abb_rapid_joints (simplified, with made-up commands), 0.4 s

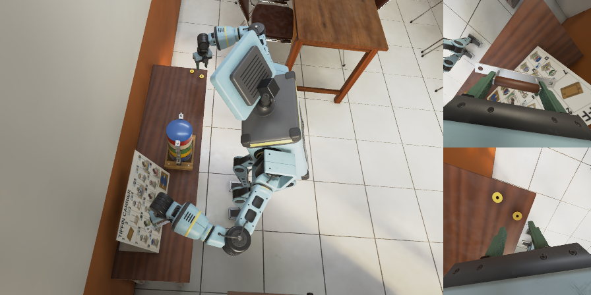R joints 126 88 -118 95 89 -74 -113, 392 -577 104, 0 0 -100, -87 -50 0, 46. L joints 122 70 -91 97 93 -96 -34, 483 446 248, 0 0 -100, 87 49 0, 88. Torso joints 431. Base. Camera 354 791 1586, -7 -47 -88, -99 -4 10
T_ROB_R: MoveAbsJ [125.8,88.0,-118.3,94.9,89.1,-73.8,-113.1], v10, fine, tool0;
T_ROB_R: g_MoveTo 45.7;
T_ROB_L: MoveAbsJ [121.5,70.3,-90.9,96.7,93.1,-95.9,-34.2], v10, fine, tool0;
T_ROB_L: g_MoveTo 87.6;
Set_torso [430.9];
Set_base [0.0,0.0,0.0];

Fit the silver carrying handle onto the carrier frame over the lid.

T_ROB_L: MoveAbsJ [125.3,66.0,-91.4,109.7,97.6,-96.7,-4.5], v300, fine, tool0;
T_ROB_L: g_MoveTo 79.6;
Set_base [0.1,0.1,0.0];
